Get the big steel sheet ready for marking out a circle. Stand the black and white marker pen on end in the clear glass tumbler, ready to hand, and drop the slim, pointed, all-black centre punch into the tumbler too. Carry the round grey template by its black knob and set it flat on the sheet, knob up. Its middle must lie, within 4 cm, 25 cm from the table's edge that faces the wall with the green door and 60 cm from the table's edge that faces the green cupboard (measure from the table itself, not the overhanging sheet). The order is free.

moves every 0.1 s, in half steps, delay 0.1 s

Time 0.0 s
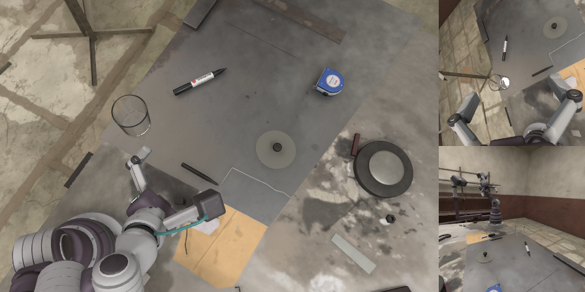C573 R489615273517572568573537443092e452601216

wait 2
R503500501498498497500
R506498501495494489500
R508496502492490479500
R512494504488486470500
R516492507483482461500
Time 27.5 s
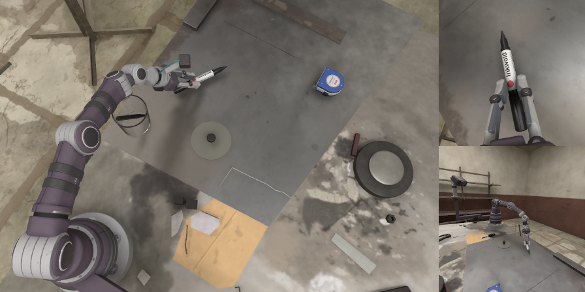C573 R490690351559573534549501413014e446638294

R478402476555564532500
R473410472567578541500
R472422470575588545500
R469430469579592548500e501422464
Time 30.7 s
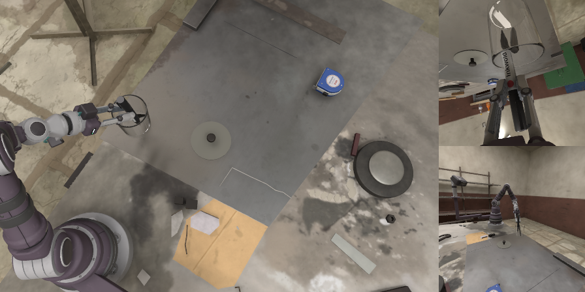C573 R456667317561564547439500579014e434598274

hold
hold
hold
hold
R500500500500500500525
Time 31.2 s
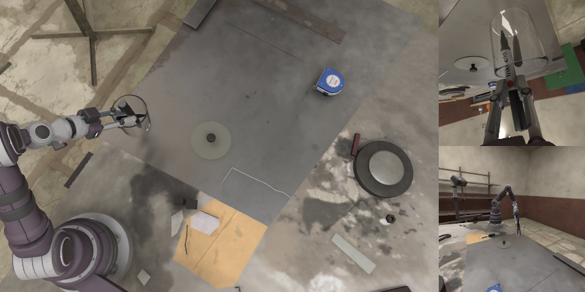C573 R456670317560564547439500579014e434600278

hold
hold
hold
hold
hold
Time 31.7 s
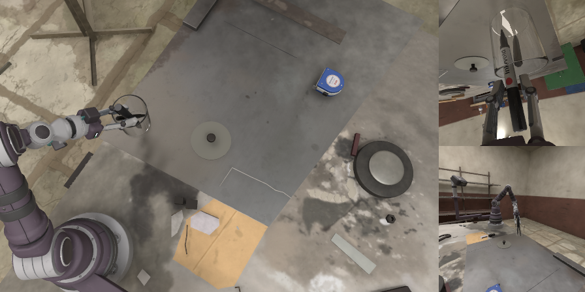C573 R456670317560564547439500579028e434600278

hold
hold
R500496500
R495480496
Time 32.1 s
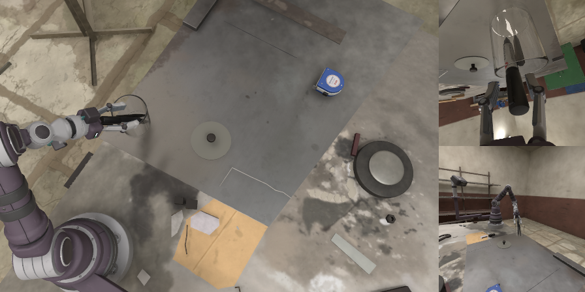C573 R456670317560564547439500579039e434600278

R488458491500500500509
R481430484
R476410480500500500526
R476404480
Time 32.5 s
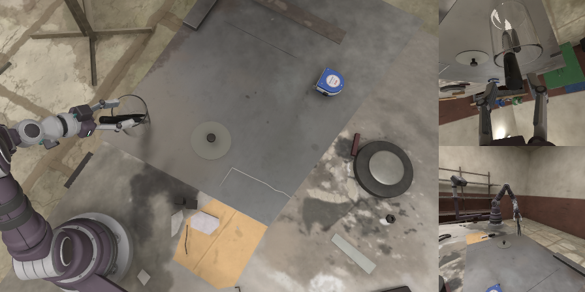C573 R454663316560564547438500579047e434597273

R477406481500500500519
R481418484
R484432486
R489456490
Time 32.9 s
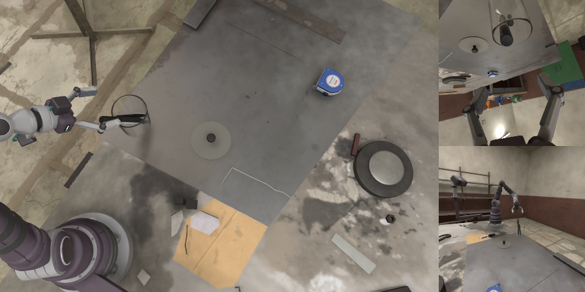C573 R450648313560564547438499579070e435591261

hold
hold
hold
R500498500
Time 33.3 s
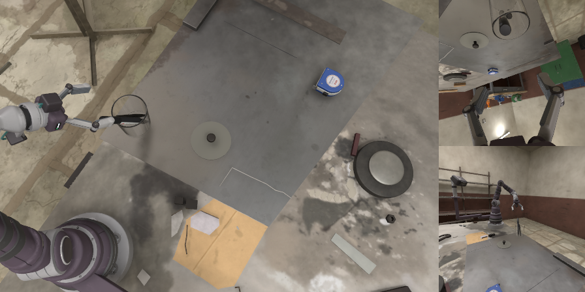C573 R449644312560564547438500579070e435590257

hold
hold
hold
hold
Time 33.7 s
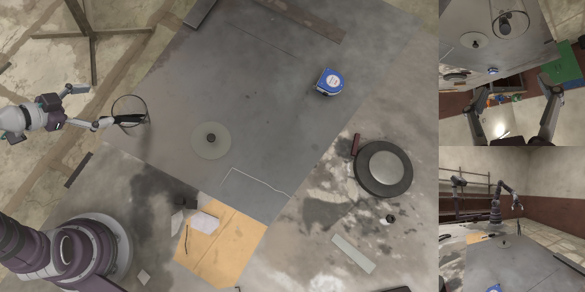C573 R449644312560564547438500579070e435590257

hold
hold
hold
hold
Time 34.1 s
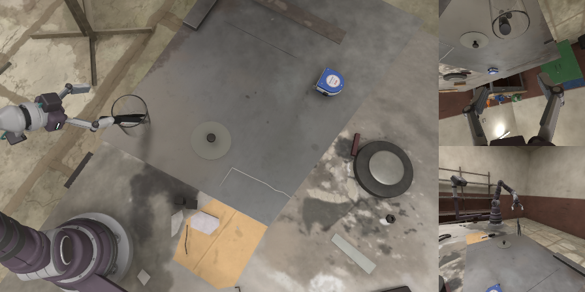C573 R449644312560564547438500579070e435590257

done
